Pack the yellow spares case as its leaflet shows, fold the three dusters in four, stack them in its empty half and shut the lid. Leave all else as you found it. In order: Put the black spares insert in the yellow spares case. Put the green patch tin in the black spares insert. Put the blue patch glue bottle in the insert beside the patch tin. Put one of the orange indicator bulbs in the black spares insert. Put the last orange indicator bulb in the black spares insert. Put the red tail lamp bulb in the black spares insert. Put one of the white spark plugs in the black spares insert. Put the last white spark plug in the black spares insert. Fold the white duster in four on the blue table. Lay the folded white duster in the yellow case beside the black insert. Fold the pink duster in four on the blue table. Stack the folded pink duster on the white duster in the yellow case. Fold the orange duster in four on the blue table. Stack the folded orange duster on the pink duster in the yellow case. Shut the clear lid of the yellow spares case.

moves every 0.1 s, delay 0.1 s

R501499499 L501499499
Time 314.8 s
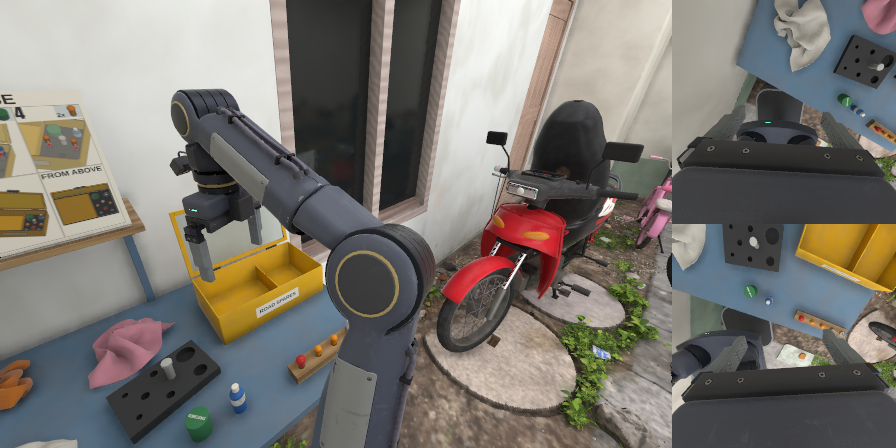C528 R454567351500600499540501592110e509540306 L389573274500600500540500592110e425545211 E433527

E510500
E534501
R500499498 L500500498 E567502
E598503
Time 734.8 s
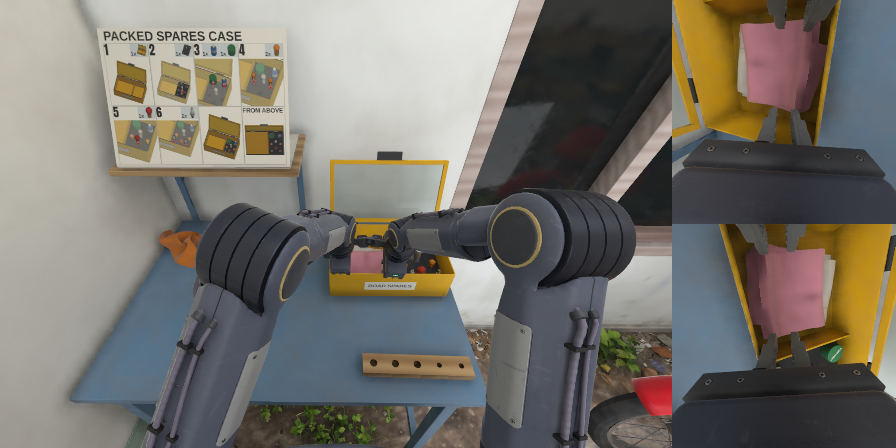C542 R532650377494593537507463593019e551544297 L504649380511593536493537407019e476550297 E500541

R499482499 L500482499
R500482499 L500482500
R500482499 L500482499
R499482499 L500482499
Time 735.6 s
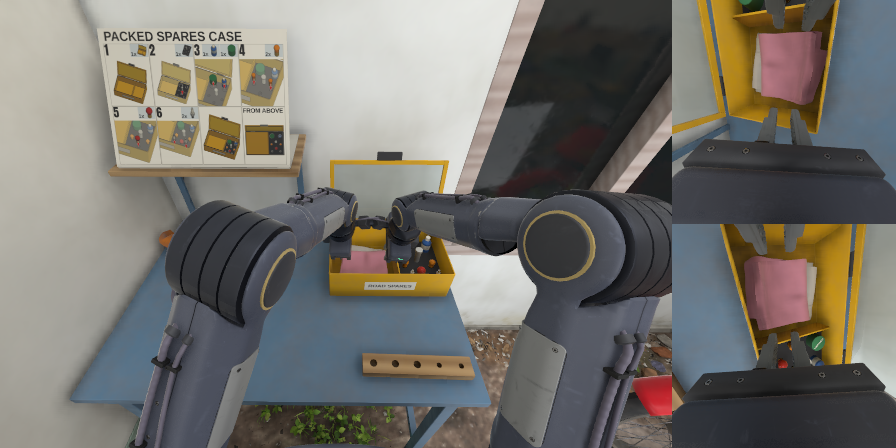C542 R532635377494593537507463593019e554540291 L504634380511593536493537407019e474545292 E500541

R499498499 L499499499
R500499499
hold
hold
R499498496499500502500 L491499499499499500500
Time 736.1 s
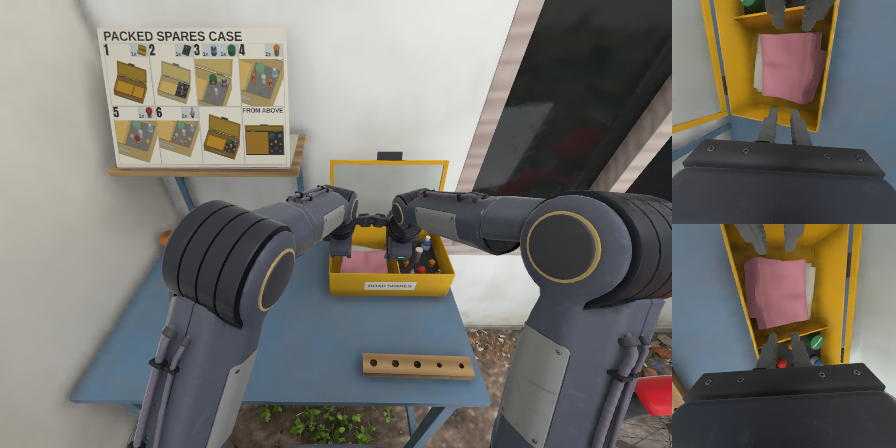C542 R532635377494593537507463593019e554540290 L504634380511593536493537407019e474545292 E500541

R499496492498499505504 L482499498498496500504
R498494488497497507500 L472498497497494500500
R497493485497496509506 L465498496497493500506
R497492485496496511500 L461499496496492500500
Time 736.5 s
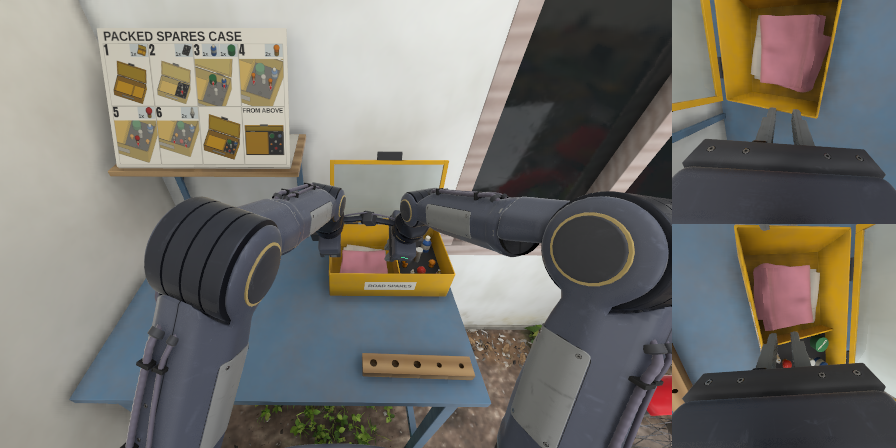C542 R531633373484593533507467594020e561539288 L493634379508594533500533406025e469543292 E500541

R498492485496496511508 L460499496496491500503
R498493484496496511500 L460498497496491500500
R498492484496495511500 L461498497495492501500e490499502
R498491484496495511500 L461499496495492501500e491500503
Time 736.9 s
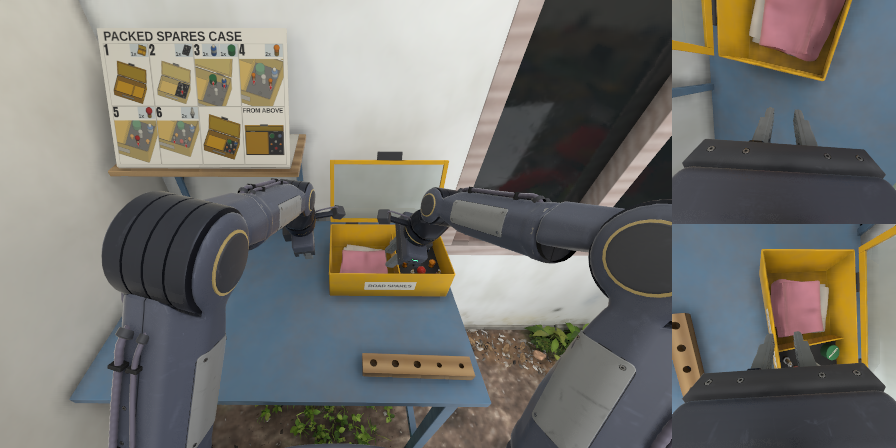C542 R531630367466590526506474596028e569540284 L475634378503596528512527405028e463542292 E500541

R497492485496496511500 L461499497496492500500e489500504
R493494485496496511500 L456503498496492500500
R489496485495495512503 L453508500496492501503
R487497485495495512500 L453509501496492501500
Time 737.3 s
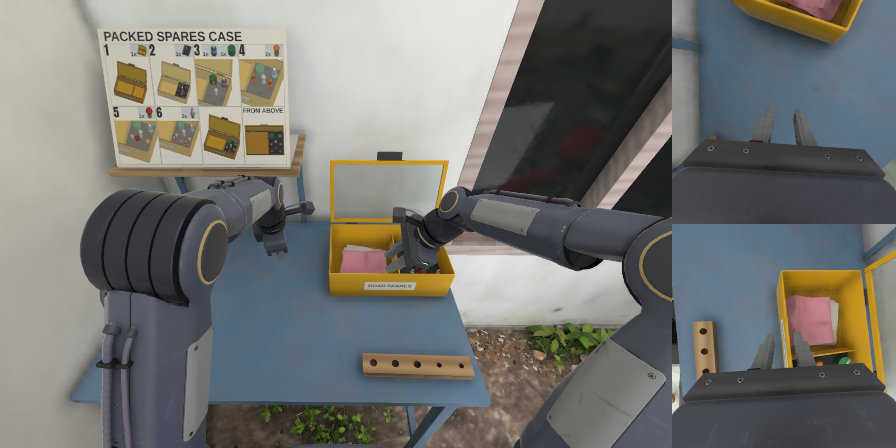C542 R528627360449584518503481598028e574541282 L457635378500598522524521405028e457543295 E500541

R487497485495495512500 L453509501496493500500
R487496486496495512500 L453509500497493500500
R487496486496496513500 L453509500497492500500
R487496485495496513500 L452509501496492501500e486511516
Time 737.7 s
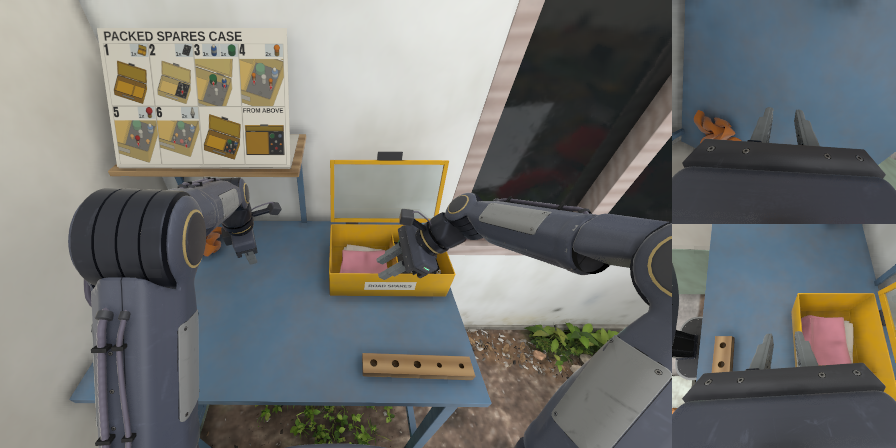C542 R522626355433574509499488599031e578543283 L436640378498599516535516408031e448545300 E500541

R487496485495495513500 L452510501496493501500e487513517
R488495486495495512500 L452510500496493500500e484515517
R489495486496495512500 L454510500497493500500
R489496489497496510500 L464509503
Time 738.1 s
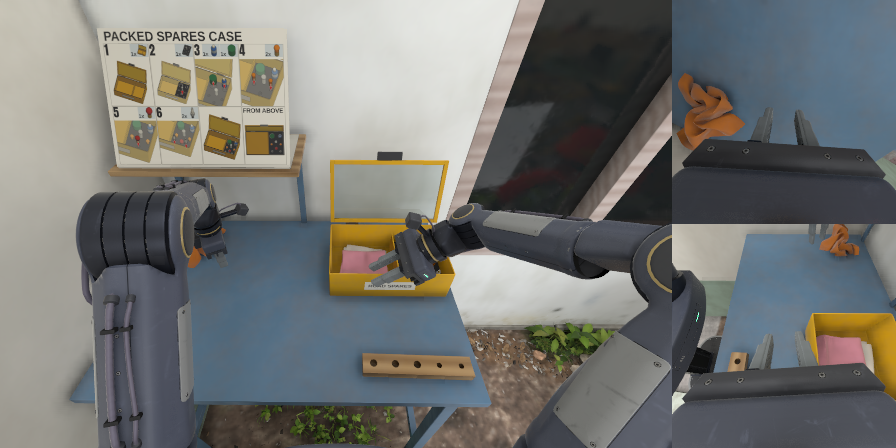C542 R517624349420561499494494600031e582545286 L415644379496599510545510411031e442551307 E500541

R490498492497498507500 L475509506
R490499493498498505500 L481509507500499500500
R491499493498498505500 L481510506
R491498494498498505500 L481510506
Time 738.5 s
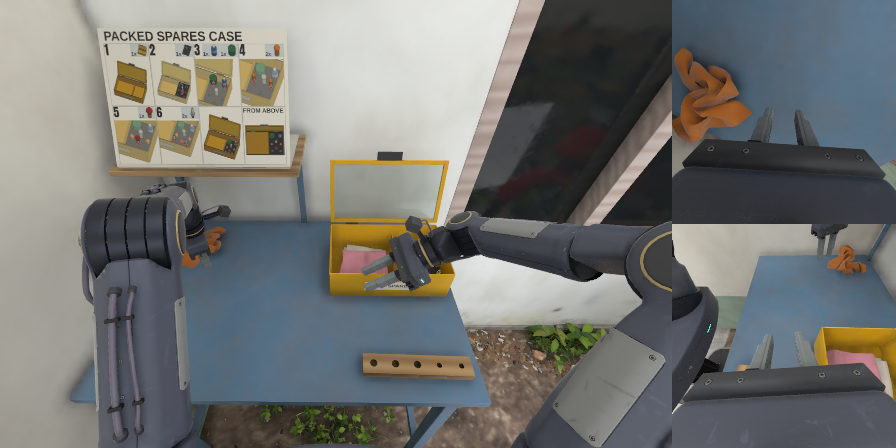C542 R512623346415553494491497600031e583547288 L405649382496600509546510412031e436557312 E500541

R491498494498498505500 L481510507
R490498494499498505500 L481509507
R490499494499498505500 L480509506
R491498494498498505500 L480510506
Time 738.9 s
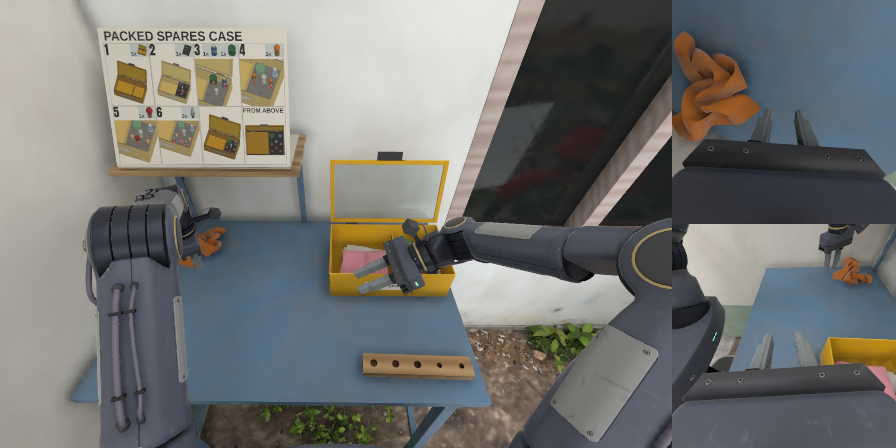C542 R508623344412546490488499599031e583549290 L396654385496600509546510412031e431563316 E500541

R492498494498498505500 L482509506
R493499495499499504500 L486507505
R496499496499499502500 L491504503
L495501501
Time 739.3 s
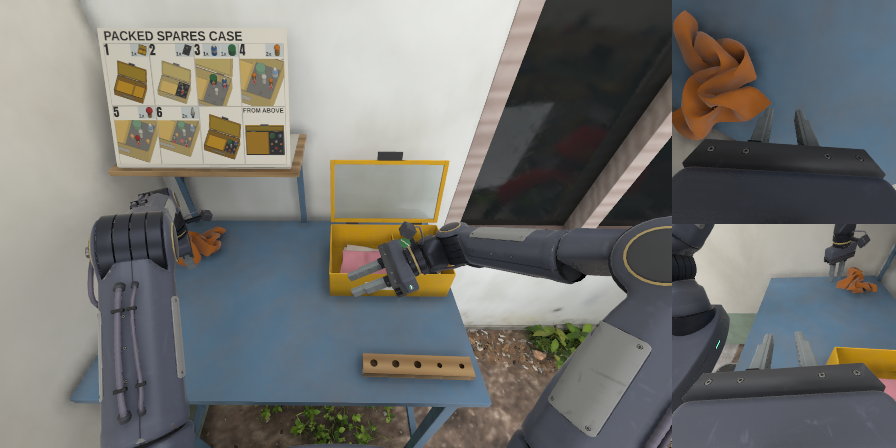C542 R505623342410541487486500599031e584551292 L390657388496600509546510412031e427569319 E500541

hold
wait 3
L501499499
R501500499 L502499499
hold
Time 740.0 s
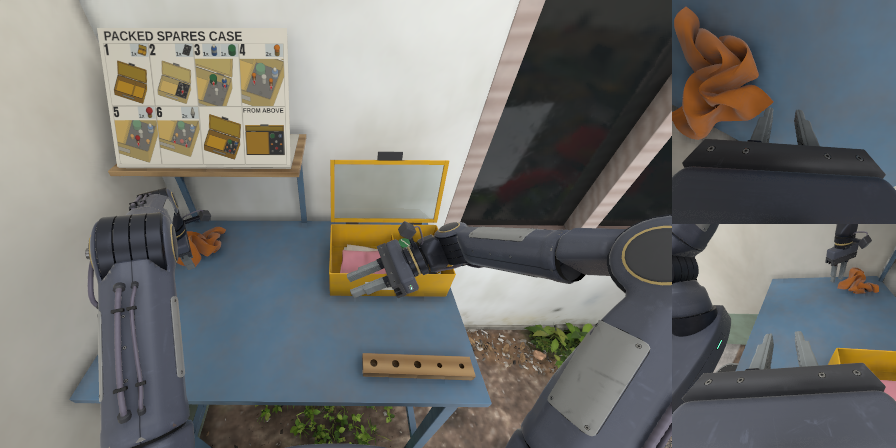C542 R505623342410541487486500599031e584551292 L390657388496600509546510412031e427569319 E500541

hold
hold
L499501501
L498503503499500500500
L497505505499499500500
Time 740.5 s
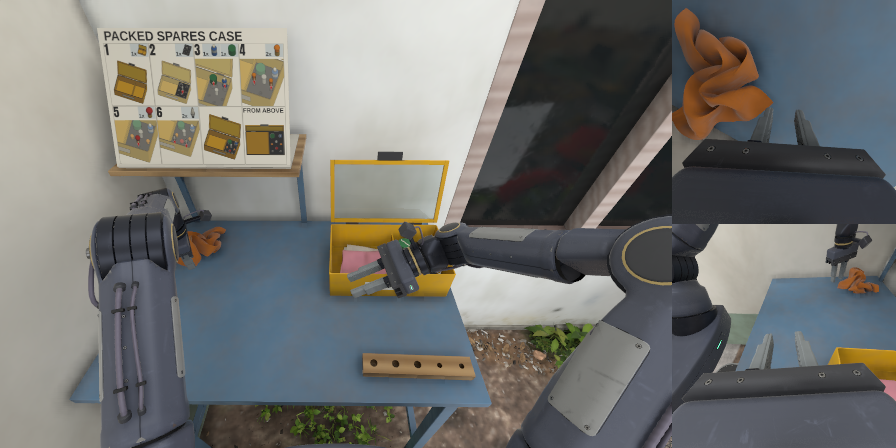C542 R505623342410541487486500599031e584551292 L390658389496600509546510412031e427570320 E500541

L496506507499498499503
R500499499 L496506508499498499500
L496507507498498499500
L496507507498498499500
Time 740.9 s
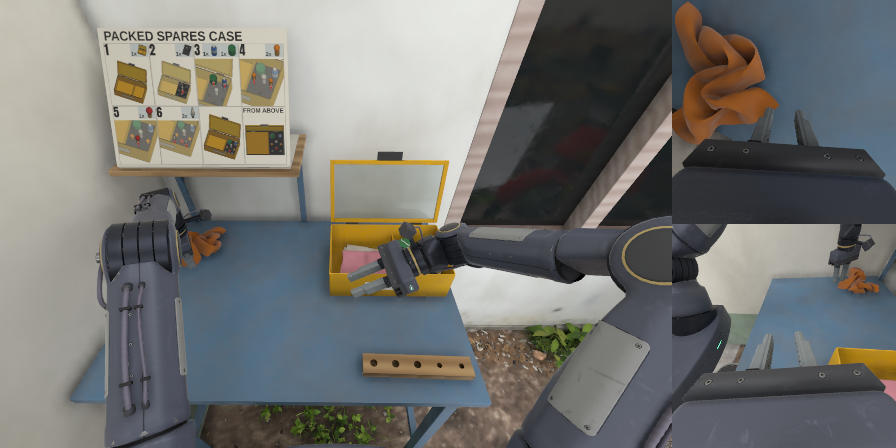C542 R505623342410541487486500599031e584551292 L388661392497600506548507413033e424578323 E500541

L495507507499498499500
L497507505
L499507502
L500507501
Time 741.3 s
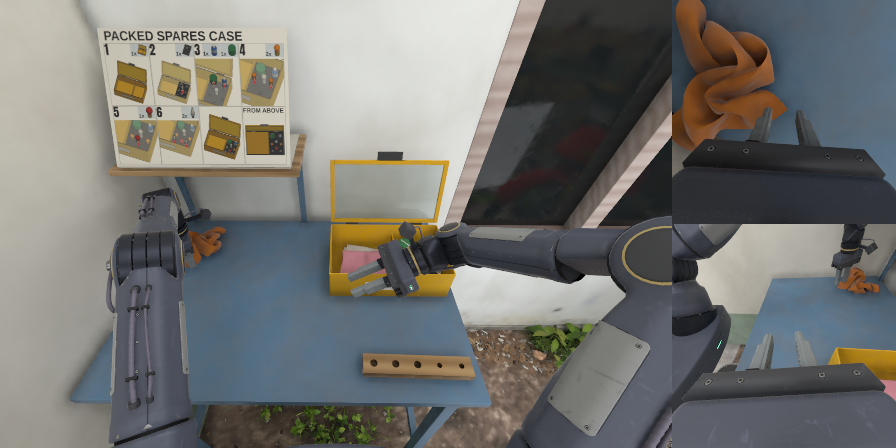C542 R505623342410541487486500599031e584551292 L387664395498600505550505414034e422584325 E500541

L499506501
L499505501
L500505500
L501504499
